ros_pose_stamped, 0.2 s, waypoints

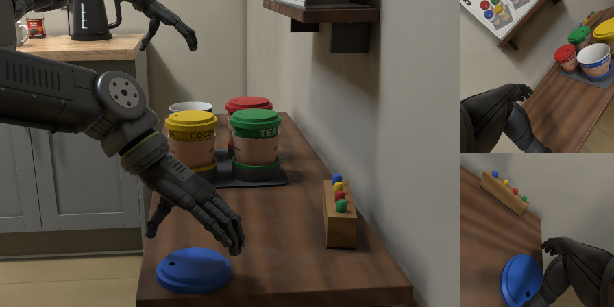R 474 -414 45, 1 0 -100, 92 -39 1, 81, tips 13 -21 97, 18 100 98, 3 101 99, -10 101 95, -24 98 78. L 430 299 201, 0 0 -100, -97 26 0, 81, tips 13 23 96, 18 -102 96, 3 -102 97, -11 -102 95, -23 -97 78. Base. Camera 472 -1075 370, 7 95 -30, 100 -8 -1
right_pose: {position: {x: 0.4740, y: -0.4140, z: 0.0450}, orientation: {x: 0.833, y: 0.553, z: 0.004, w: 0.005}}
right_gripper: {position: 0.0806}
right_thumb: {thumb_x: 0.0126, thumb_y: -0.0214, thumb_z: 0.0972}
right_index: {index_x: 0.0175, index_y: 0.1000, index_z: 0.0977}
right_middle: {middle_x: 0.0031, middle_y: 0.1006, middle_z: 0.0988}
right_ring: {ring_x: -0.0101, ring_y: 0.1007, ring_z: 0.0952}
right_little: {little_x: -0.0240, little_y: 0.0979, little_z: 0.0778}
left_pose: {position: {x: 0.4297, y: 0.2988, z: 0.2014}, orientation: {x: -0.608, y: 0.794, z: -0.001, w: 0.002}}
left_gripper: {position: 0.0806}
left_thumb: {thumb_x: 0.0127, thumb_y: 0.0234, thumb_z: 0.0959}
left_index: {index_x: 0.0175, index_y: -0.1018, index_z: 0.0960}
left_middle: {middle_x: 0.0032, middle_y: -0.1021, middle_z: 0.0974}
left_ring: {ring_x: -0.0109, ring_y: -0.1022, ring_z: 0.0945}
left_little: {little_x: -0.0234, little_y: -0.0973, little_z: 0.0785}
base: {forward: 0.0000, left: 0.0000, turn_left: 0.000}

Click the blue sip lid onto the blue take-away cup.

right_pose: {position: {x: 0.4749, y: -0.4141, z: 0.0358}, orientation: {x: 0.833, y: 0.553, z: 0.005, w: 0.005}}
right_thumb: {thumb_x: 0.0128, thumb_y: -0.0211, thumb_z: 0.0971}
right_index: {index_x: 0.0175, index_y: 0.0999, index_z: 0.0970}
right_middle: {middle_x: 0.0031, middle_y: 0.1008, middle_z: 0.0993}
right_ring: {ring_x: -0.0102, ring_y: 0.1005, ring_z: 0.0953}
right_little: {little_x: -0.0240, little_y: 0.0972, little_z: 0.0785}
left_pose: {position: {x: 0.4296, y: 0.2986, z: 0.2015}, orientation: {x: -0.608, y: 0.794, z: -0.001, w: 0.002}}
left_thumb: {thumb_x: 0.0119, thumb_y: 0.0235, thumb_z: 0.0955}
left_index: {index_x: 0.0175, index_y: -0.1017, index_z: 0.0961}
left_middle: {middle_x: 0.0033, middle_y: -0.1028, middle_z: 0.0969}
left_little: {little_x: -0.0237, little_y: -0.0990, little_z: 0.0767}
base: {forward: 0.0000, left: 0.0001, turn_left: 0.000}
